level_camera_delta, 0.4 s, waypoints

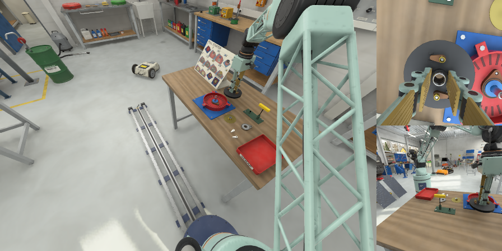R 354 584 831, -1 100 0, -86 -1 -51, 31. Base. Camera 696, 0 78 62, 100 0 0

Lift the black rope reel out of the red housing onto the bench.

R554555519502500499469 B500500500
